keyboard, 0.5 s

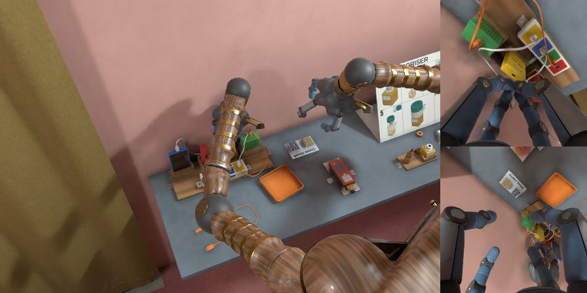R 267 1088 963, -23 91 34, -93 -10 -35, 90, tips 0 -55 179, 54 0 179, 0 54 179, -55 0 179. L -51 1251 1006, -18 97 16, 34 21 -91, 2, tips 0 10 178, 14 0 178, 0 -11 178, -12 1 179. Base. Camera 1425, -5 80 60, 100 6 0

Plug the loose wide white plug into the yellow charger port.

L> f14 w1 x2
